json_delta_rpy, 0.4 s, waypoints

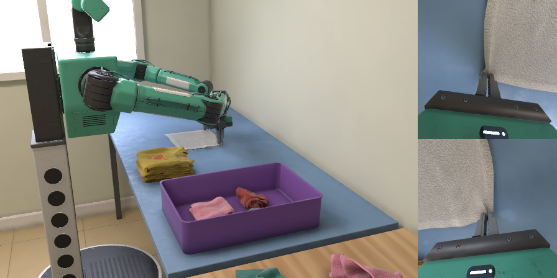R 630 93 21, 1 0 -100, 100 -1 1, 6. L 634 311 20, 1 0 -100, -100 0 -1, 5. Base. Camera -58 -1732 740, 31 89 -34, 94 -33 -2

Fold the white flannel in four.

{"right": {"position": {"x": -15.2, "y": -0.4, "z": 36.5}, "rotation": {"roll": -0.4, "pitch": -3.6, "yaw": 0.0}, "grip": 0.01}, "left": {"position": {"x": -15.6, "y": 0.9, "z": 36.6}, "rotation": {"roll": 0.3, "pitch": -3.8, "yaw": 0.3}, "grip": 0.06}}
